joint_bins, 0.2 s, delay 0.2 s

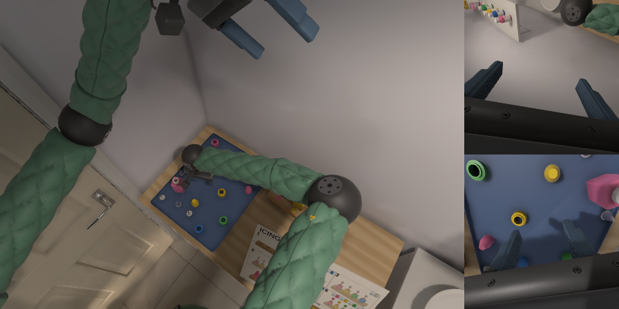R joints 88 25 -115 99 -97 65 -101, 735 -24 139, 0 0 -100, 6 100 0, 62. L joints 91 -6 -35 86 -95 97 -115, 659 -281 913, 0 -75 -67, 42 61 -68, 110. Torso joints 919. Base. Camera 335 -315 1169, 46 17 -87, 25 -97 -6

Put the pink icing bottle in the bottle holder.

125 115 131 120 130 129 118 145 128 128 128 128 128 128 128 255 128 128 128 128
